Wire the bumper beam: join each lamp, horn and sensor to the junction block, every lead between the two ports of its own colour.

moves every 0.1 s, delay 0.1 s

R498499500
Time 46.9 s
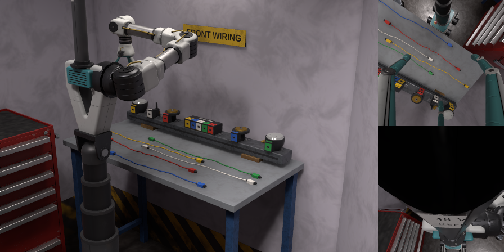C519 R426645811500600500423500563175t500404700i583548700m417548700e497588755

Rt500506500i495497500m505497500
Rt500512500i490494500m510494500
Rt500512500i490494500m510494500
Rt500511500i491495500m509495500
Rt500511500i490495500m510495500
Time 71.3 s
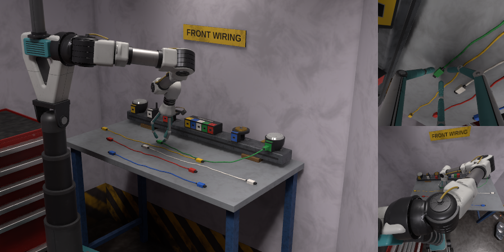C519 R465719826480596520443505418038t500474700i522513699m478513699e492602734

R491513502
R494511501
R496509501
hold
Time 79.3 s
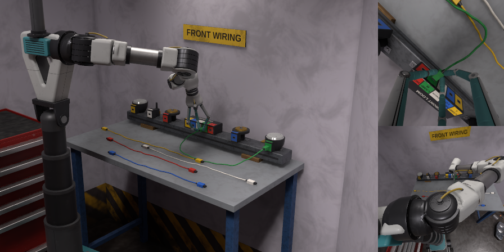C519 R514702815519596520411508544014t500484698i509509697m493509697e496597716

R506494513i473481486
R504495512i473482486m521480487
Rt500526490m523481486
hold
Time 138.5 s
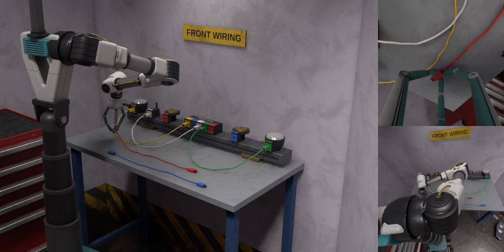C519 R405710838487596524425506435015t500482699i509507697m489507698e478617759

R534482501500526499500t500517495i494490497m507488496
R534482501500526499500
R534482501500526499500
R534482501500526499500
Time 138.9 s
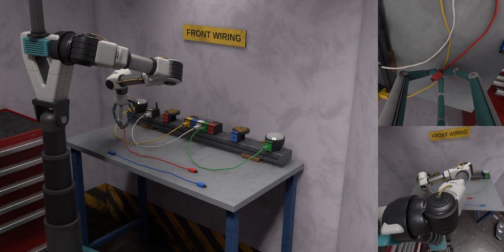C519 R416705839495596526409506458016t500483699i510507698m489507698e481616754

R534482501499526499500
R534482502499526499500
R535482502499526499500
R535483503499526499500
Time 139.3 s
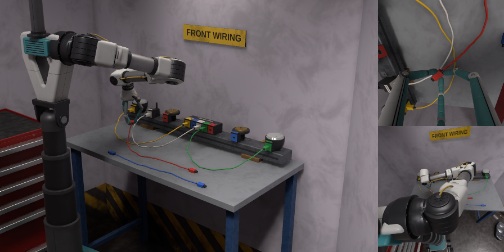C519 R428700839503597526401507485016t500483699i510507698m489507698e483614751

R535485503499526499500t500517494i495489496m506487496
R536486504499526499500e505491495
R536489506499526499500
R536492509500526499500t500516495m506488496
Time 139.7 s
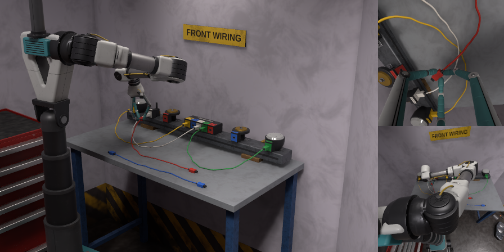C519 R442695840511597522402507516016t500482699i510507697m488507698e485612749

R534499511500525499500
R531505514500524499500
R527513518499520499500
R524517521499515499500
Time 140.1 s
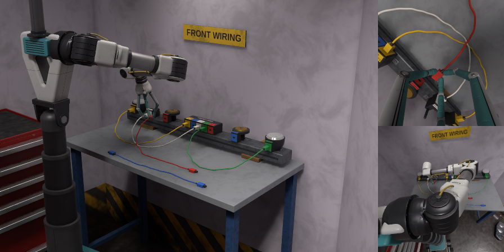C519 R451695843516597519408508539016t500482699i510507697m489507698e484613751

R518518520t500515496i489493496m514492495
R512516517500504500500
R506510511
hold
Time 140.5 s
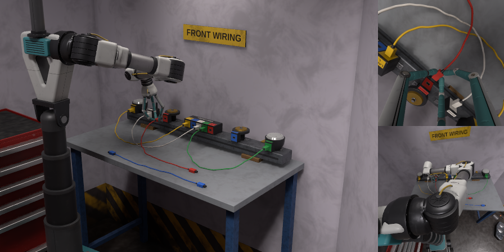C519 R458701849518597516413509548015t500483699i510508698m491509698e481615755

hold
hold
hold
R502498503
R505498506499501500500
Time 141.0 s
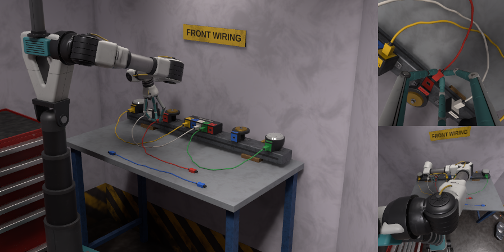C519 R458702850518597516413508548015t500484699i510508698m491509698e480615756

R507498509m510490495
R508498510
R507498509499500501500
R506498508
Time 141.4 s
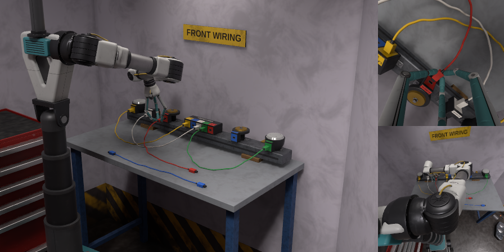C519 R461702853518597515413508548015t500484699i509508698m491509698e479615758

R505499507
R505499507
hold
R503498505t500515495i487489494m511488494
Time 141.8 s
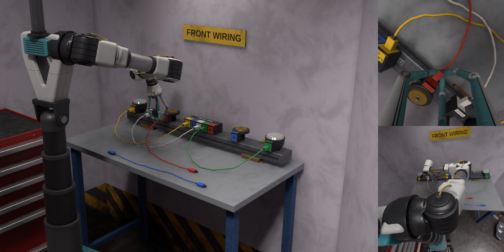C519 R462702855517598514413508548015t500484699i510509698m492509698e479615759

Rt500517494i484488492m513487493
Rt500518493i482487491m515485492
Rt500519493i481487491
hold
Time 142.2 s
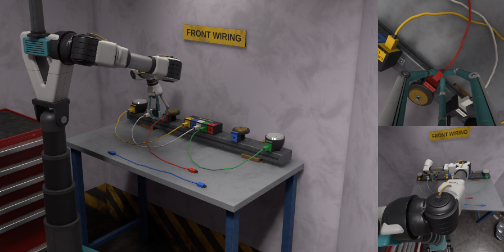C519 R463702855517598514413508548014t500484699i510508698m493509697e479615759

Rt500521492i478485489m518483490
R503497505t500523491i476484488m519482489
R506496508
R507495511501500499500t500523491i475483487m520480489
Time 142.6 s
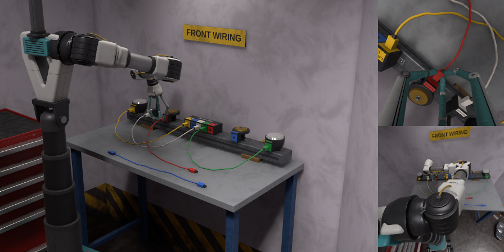C519 R463702856516598514413508548014t500485698i510509698m494510697e478615760

R508495512t500524491i473482486m520479488e498494507
R508495512i473483486m520479488
Rt500525490
R506495509m522481487
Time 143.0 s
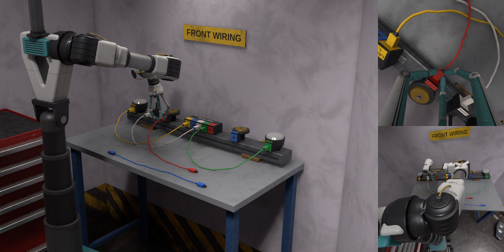C519 R464702857517598513413508548014t500485698i511508698m495510697e478613761

hold
hold
hold
R501497503
R497498498t500519493i478486490m516485491
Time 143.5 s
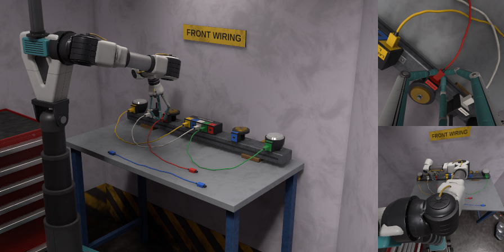C519 R464702857517598514413508549014t500485698i511509697m496510697e478613761

R496499497t500507498i493495498m506495498
R496499497t500499500i501500501m499500500
R496499497t500499500i502501501m499500500
R495497496t500499500i503501500m498501500
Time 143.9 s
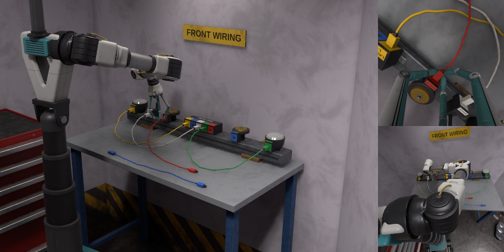C519 R464702856517597515413508548018t500482699i512510698m494512697e479614760

R495489494t500499500i503501500m498501500
R494480490500501500500i503501500
R494472481500505500500t500493500i507503501m490503501
R494470470500510500500m488502502
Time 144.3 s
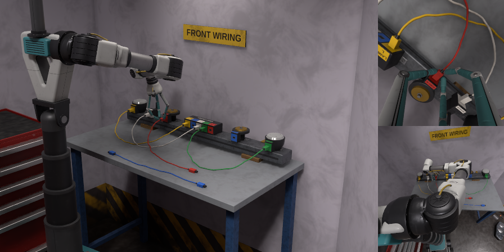C519 R462698854518597515413508549025t500479699i516511698m490513697e480612758

R494478456500516500500i505502501m489501502
R496489446501521500500t500499501i503500501m493499501
R500501439501524500500
R506507437501526500500i501500500e516505456
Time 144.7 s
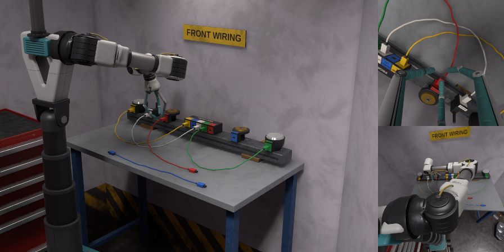C519 R461693839520597512425507565038t500475700i522513700m479513699e485612748

R512509437500526500500t500499500
R515510437500526499500
R518510438500526499500
R519511439500527499500
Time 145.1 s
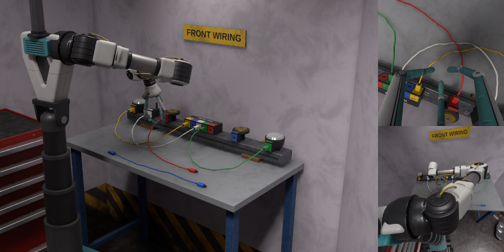C519 R467697816524597506449507586039t500474700i522513699m478513699e490613733

R521510440501527499500
R522511440501527500500
R524510440500526499500
R524510440500526499500
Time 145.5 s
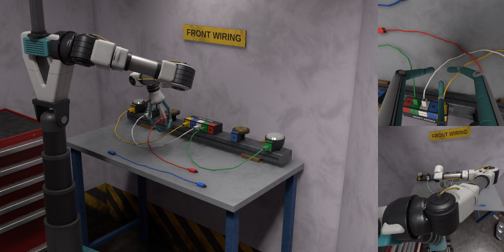C519 R474700797525597500475506597039t500474700i522513699m478513699e492613717

R525511441500526499500e503489450
R524511441500527499500e502486450
R525511441500527499500
R525511441500527499500
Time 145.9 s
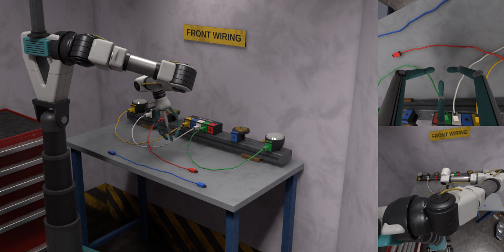C519 R482704778525597493504506600039t500474700i522513699m478513699e493610702

R525511441500526499500
R525511442500526499500
R525512442500526499500
R525513444500526499500
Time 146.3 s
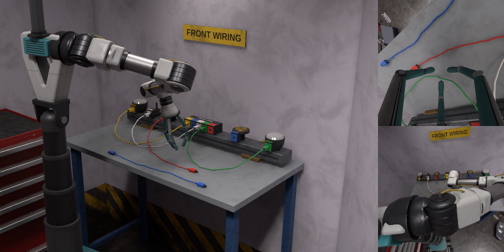C519 R490708760523596487532506595039t500474700i522513699m478513699e491605688

R524515449500524499500
R522517456500520499500
R519518467500515499500
R516517477500510499500
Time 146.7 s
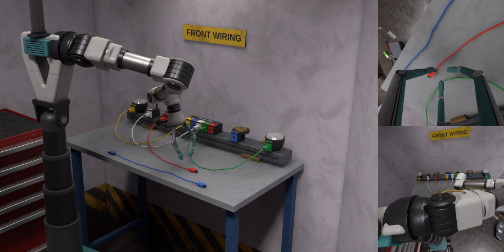C519 R497714746520596482551505586039t500474700i522513699m478513699e489601679

R511512486
hold
hold
hold
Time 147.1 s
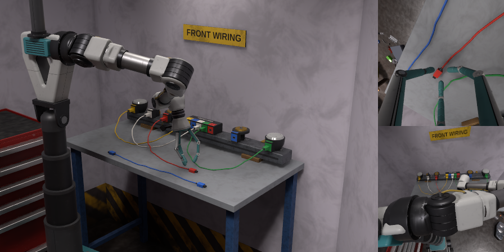C519 R500716744520596481554505584039t500474700i522513699m478513699e489601678

hold
R501503498500498500500
R504506496500496500500
R507510493500494500500
R508512492500493500500
R506514493500493500500
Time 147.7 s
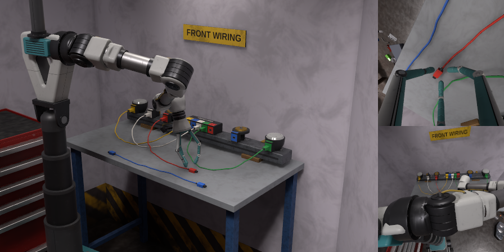C519 R502719742521596482550505587039t500474700i522513699m478513699e489601677

R504513495500494499500
R502512497
R501509498
R500506499
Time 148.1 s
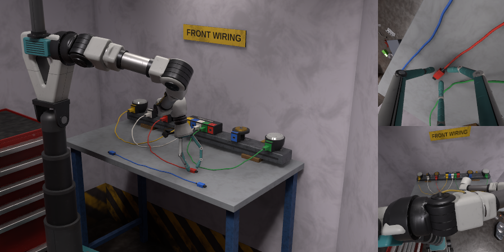C519 R503723741522596484545505589038t500474700i521512698m478513699e488602677

Ri502501501
Ri503502502
R500503498t500506500i499500502m504497500
Rt500511500i494497502m509494500
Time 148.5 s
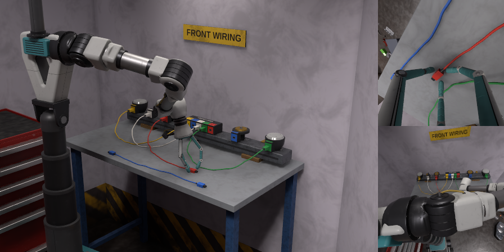C519 R503723742522596484545504589035t500475700i519511697m479512699e488602677

R500503497499500500500t500503499i499500501m504498499
Rt500507497i493496499m510495497
Rt500511496i489493497m514492495
Rt500512497i488492497m514491496
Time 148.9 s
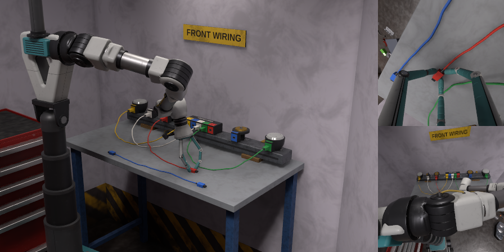C519 R503724741522596484545505589017t500482698i511508697m489509698e488602677

Rt500511497i491493497m509492496
R499499499t500511497m507491497
Ri493493497m506491497
hold
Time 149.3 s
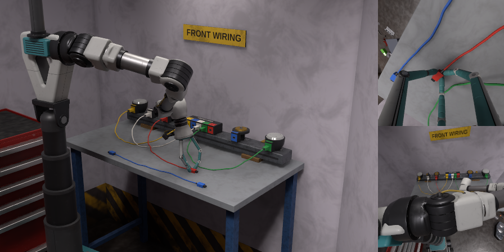C519 R503724741522596484544505589016t500483698i510508697m490508698e489602678

hold
R499493499500499500500t500517494i487488494m513487493
R499486500500498500500t500518494i485487493m514485492
R499478501500494500500t500515495i489489495m511487494
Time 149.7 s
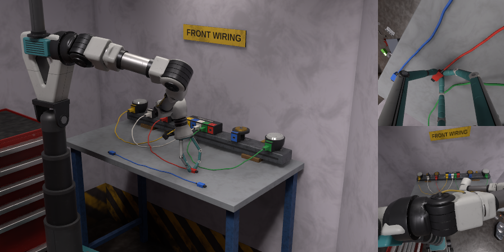C519 R504722741522596484544505590014t500483698i509507697m490508697e488602677

R498474503500489500500t500513497i493491497m506489497
R498472508499484500500i494491497
R499472514499480501500t500513496
R500474523499477501500
